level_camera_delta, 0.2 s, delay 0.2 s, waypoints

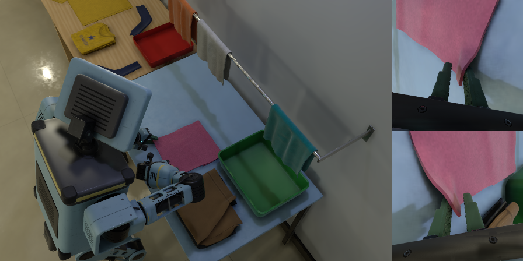R -114 1700 872, 61 71 36, 61 -71 36, 20. L -226 1704 1055, 61 71 35, -62 70 -36, 20. Base. Camera 1730, 0 84 55, 100 1 0

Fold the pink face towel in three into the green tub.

R485488491500500500500 L486488491500500500500 B500500500
